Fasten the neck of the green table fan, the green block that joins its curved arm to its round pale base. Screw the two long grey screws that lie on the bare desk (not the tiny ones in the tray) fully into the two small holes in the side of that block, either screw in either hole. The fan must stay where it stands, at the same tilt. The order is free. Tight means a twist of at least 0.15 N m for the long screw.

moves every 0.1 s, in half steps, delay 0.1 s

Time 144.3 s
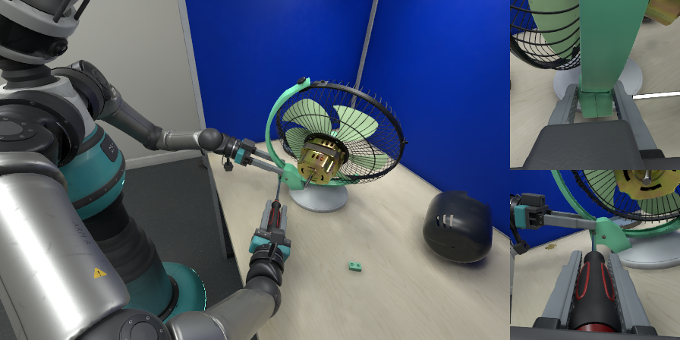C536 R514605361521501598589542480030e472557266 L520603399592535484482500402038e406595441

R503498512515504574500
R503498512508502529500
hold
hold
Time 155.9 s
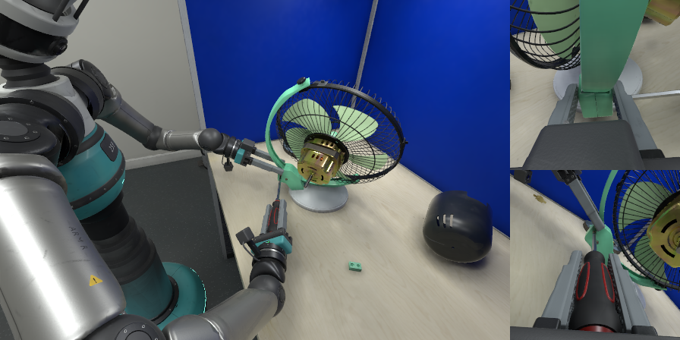C536 R514605362518501598588455484030e470559266 L520603399592535484482500402038e406595441

R505494511524506622500e515486511
R505496511524506622500e515488511
R505496511524506622500e509492507
R505498511523506614500
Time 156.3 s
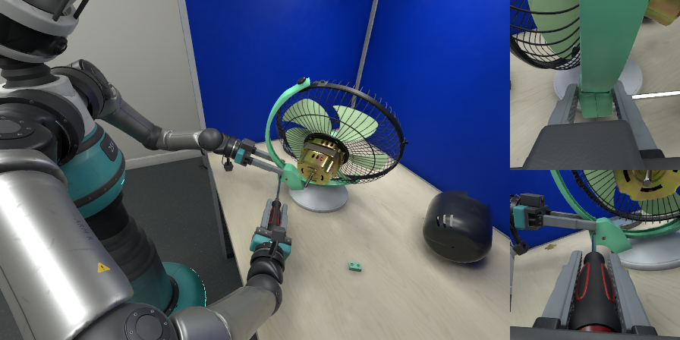C536 R515605362521501598589542480030e473556267 L520603399592535483482500402038e406595441

R503498512515504574500
R502498510506504530500
R500496511
hold
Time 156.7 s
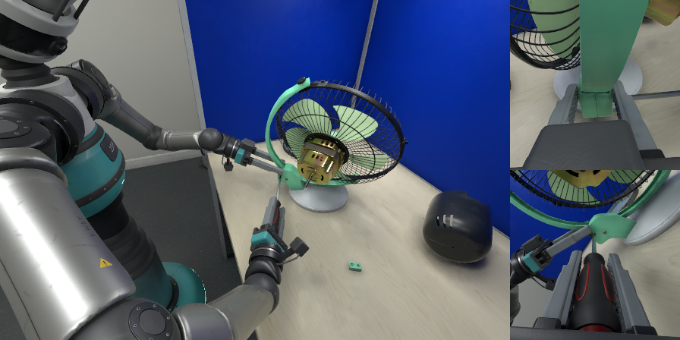C536 R515605362524502597554583485030e473555267 L520603399592535483482500402038e406595441

R502498510503500512500
R502498510510502552500
R502500510517504595500
R500500511522504616500
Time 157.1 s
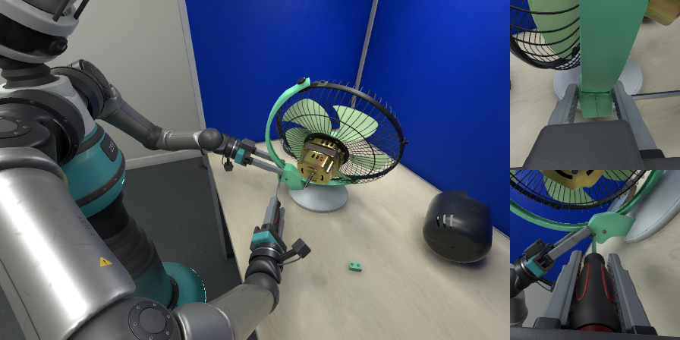C536 R515605362524502597541590488030e473555267 L520603399592535483482500402038e406595441

R500500511521504615500
R500498511513504575500
R500496511506502530500
hold
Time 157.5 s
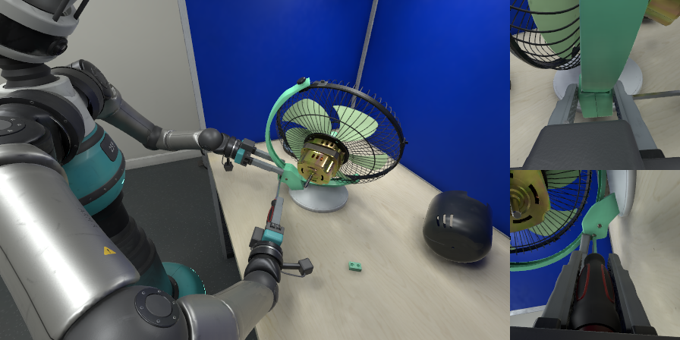C536 R515606362524506597472596501030e475552268 L520603399592535483482500402038e406595441

hold
R500496504
R499496498501500493500e493506494
R498494496494498453500e487516490
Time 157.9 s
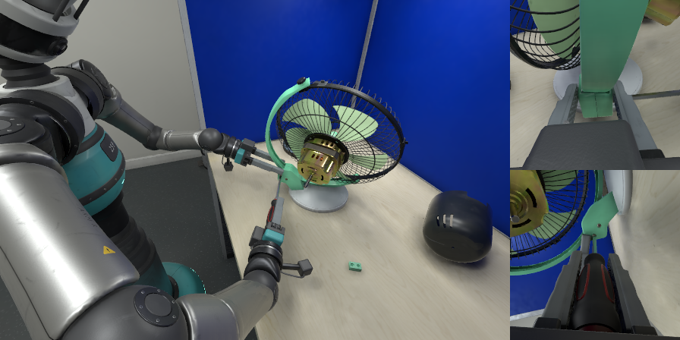C536 R515606362525506597469595502030e475551268 L520603399592535484482500402038e406595441

R499494498486496408500
R498496501484496388500
R498496501482496382500
R498496501479496381500e496512500
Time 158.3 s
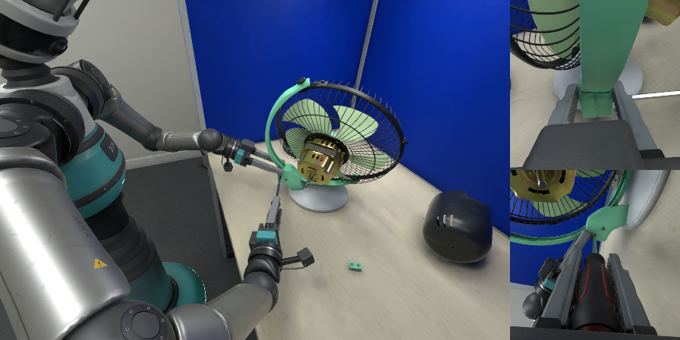C536 R515605361524503597535593489030e472556266 L519603399592535484483500401038e406596441

R498496501479496381500
R498498501480496383500
R498500501480496383500
R498500501479498381500
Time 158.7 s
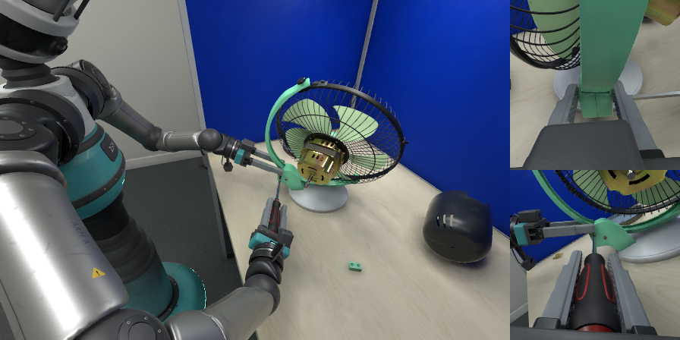C536 R514604362522500598589540480030e471558266 L519603399592535484483500401038e406596441

R498502501479498381500
R500502500479498381500
R502502499479498381500
R503502501479500381500
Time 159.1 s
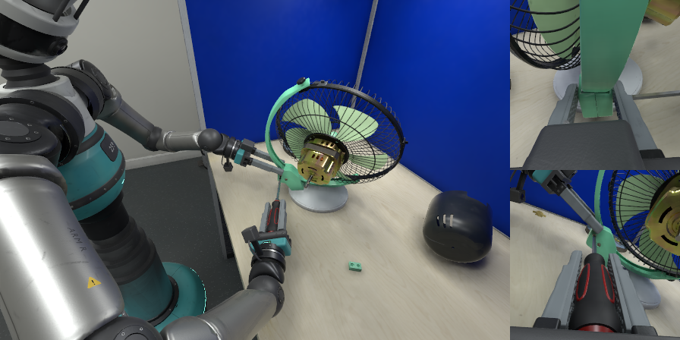C536 R514604362517500598587453485030e469561265 L519603399592535484483500401038e406596441

R503500501480500389500e496500495
R503500503489500431500
R505498507496502476500
R505498511
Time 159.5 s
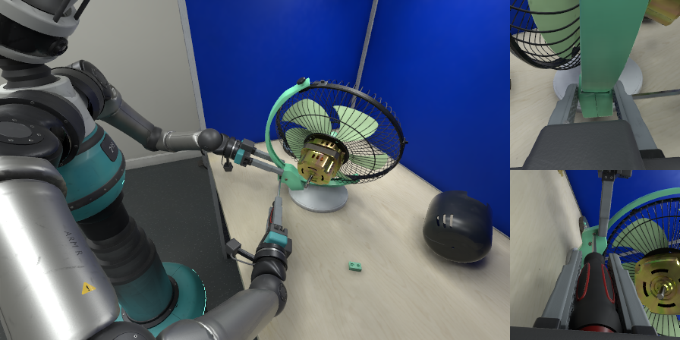C536 R514605362515503599533406498030e469561265 L519603399592535484483500401038e406596441

R502496514502502510500e510496509
R502496514510502552500e516490513
R502494514517504595500
R503494514522504616500
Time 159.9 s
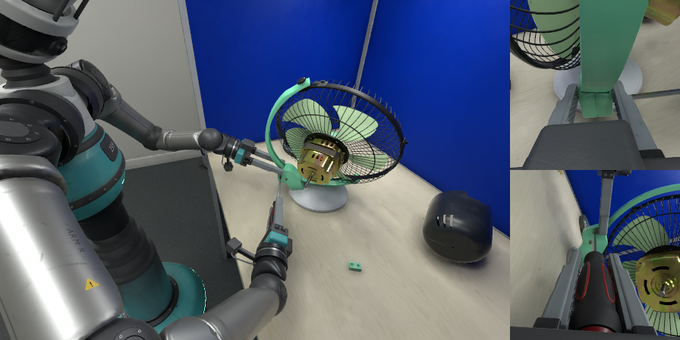C536 R514605362517503599544411495030e470560265 L520603399592535484482500402038e406595441

R503494512524506622500
R503494512524506622500
R505492511524506622500
R505492511524506622500
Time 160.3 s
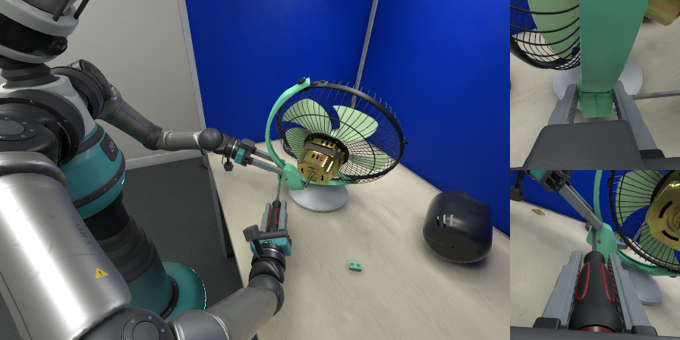C536 R514605362519501598595476482030e472558267 L520603399592535483482500402038e406595441

R505494513524506622500
R505496511525506624500
R505496511525506624500
R505498511522506623500
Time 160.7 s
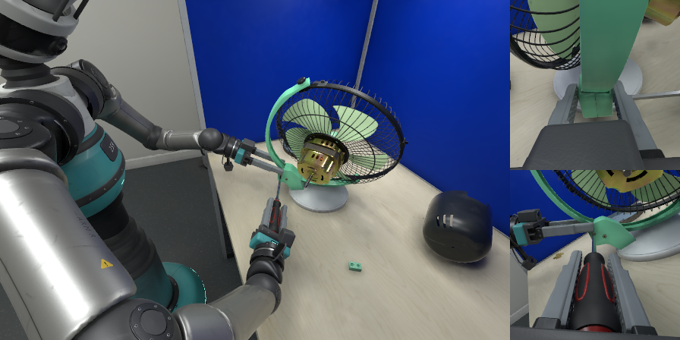C536 R515605362522501597577561482030e473556267 L520603399592535483482500402038e406595441

R503500512522506623500
R501500513522506623500
R500498511521504615500
R500496504513502575500
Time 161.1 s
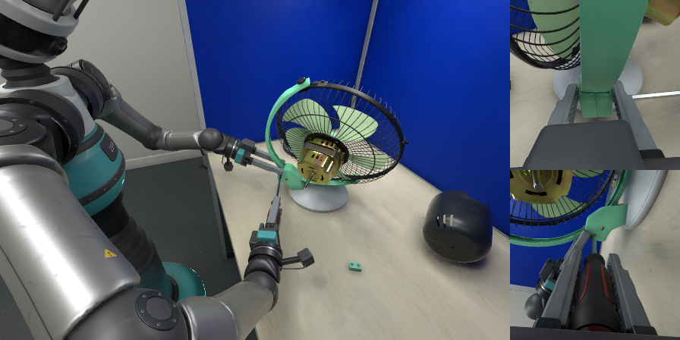C536 R515606362525504597501600495030e475552268 L520603399592535483482500402038e406595441

R498496496505502522500
R498496496496500458500e500502500
R499494498487496410500
R500494500482496387500
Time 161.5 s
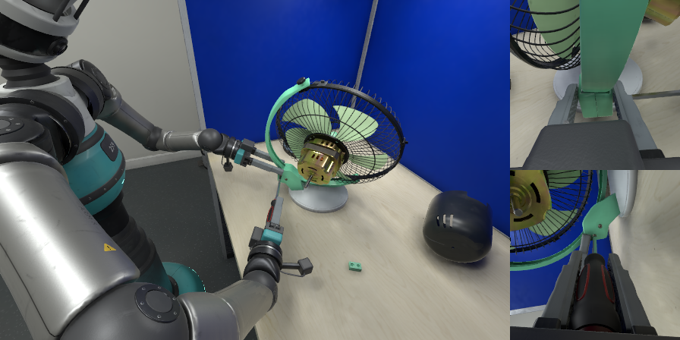C536 R515605362525505597484599499030e476551268 L519603399592535484483500401038e406596441

R498496501482496382500
R498498501482496382500
R498496501479496381500
R498498501479496381500
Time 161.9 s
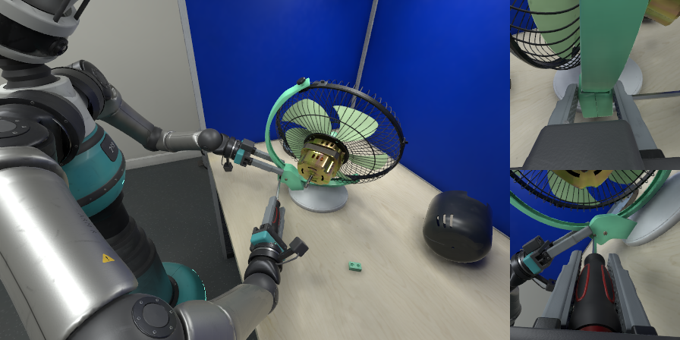C536 R515605362524501597563576484030e474555267 L519603399592535484483500401038e406596441

R498500501479496381500
R498500501480498383500
R500500500480498383500
R500502500479498381500
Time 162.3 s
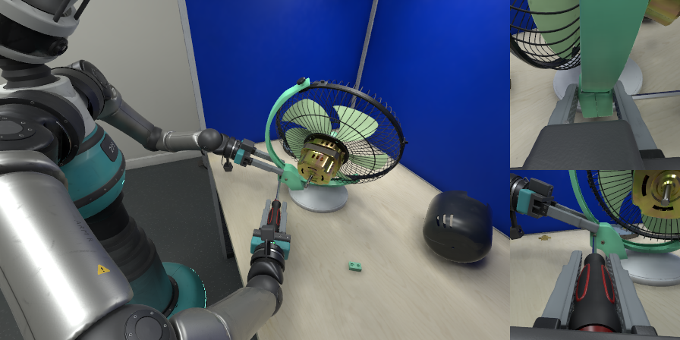C536 R514604362519499598597485481030e472558266 L519603399592535484483500401038e406596441

R500502500480500389500
R502500499486502430500
R504498498496502474500
hold
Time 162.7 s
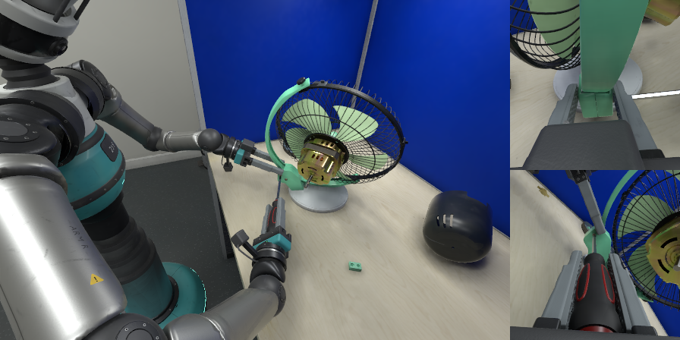C536 R514605362516501599570429489030e470559266 L519603399592535484483500401038e406596441

hold
R503500501494502453500
R503500501485500411500e497500497
R502500499489500431500
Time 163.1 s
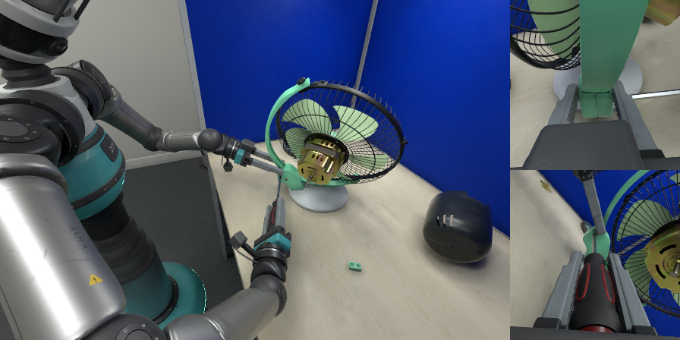C536 R514605362516501599558419492030e470560265 L519603399592535484483500401038e406596441

hold
hold
hold
R502498504
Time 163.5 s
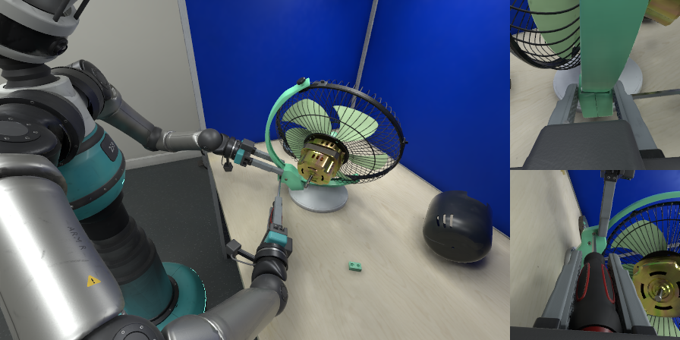C536 R514605362515503599531405498030e470560265 L519603399592535484483500401038e406596441

R503498507
R504498509
R503498514503502507500
R502496514510504550500
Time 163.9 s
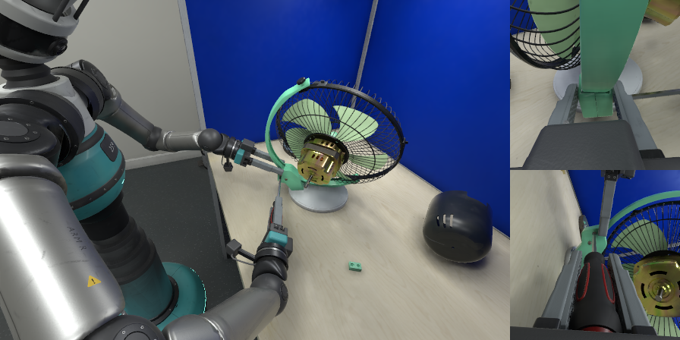C536 R514605362516503599531405498030e470560266 L519603399592535484483500401038e406596441

R502494514517504595500
R501494513524504616500
R503494512523506620500
R503492512523506620500
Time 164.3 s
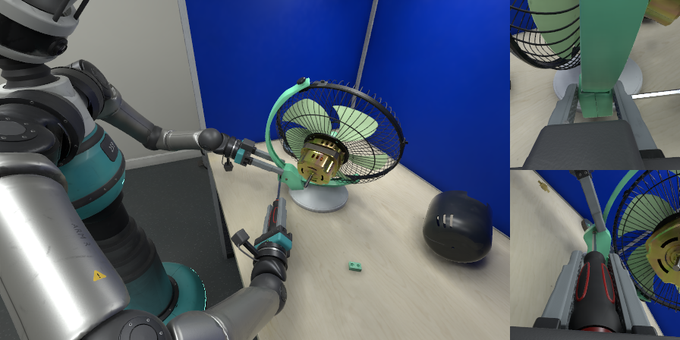C536 R514605362518502598577437487030e471559266 L520603399592535483482500402038e406595441

R505492511525506619500
R505494511526506621500
R505496511524506622500
R505498511523506620500
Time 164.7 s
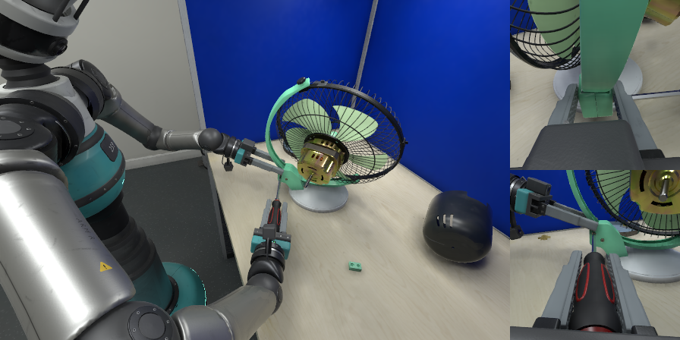C536 R515605362521501598592532480030e473556267 L520603399592535483482500402038e406595441

R505498511523506620500
R505498511521506621500
R502500510521506621500
R500500511521504621500
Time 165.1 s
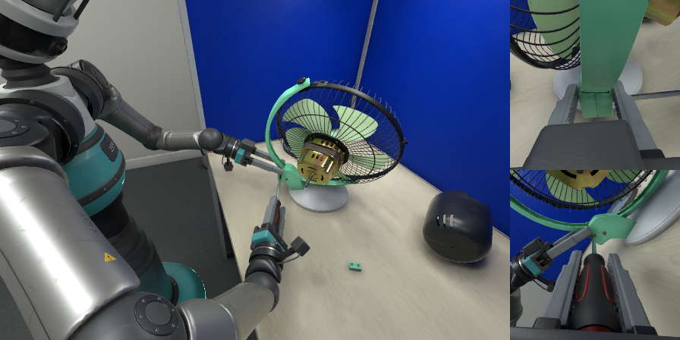C536 R515605362524502597543590487030e475554268 L520603399592535483482500402038e406595441

R499500509523504614500
R497498503514502572500
R497496497506500519500
R498494496496498458500
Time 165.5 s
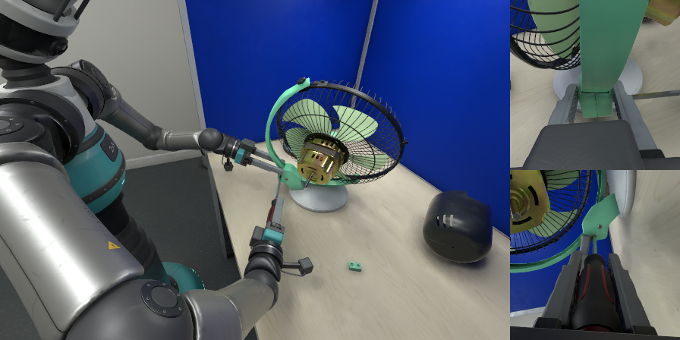C536 R515606362525506597470596501030e476550268 L520603399592535484483500402038e406596441

R499494498486496408500
R498494501482496387500
R498496501482496382500
R497498499481496380500
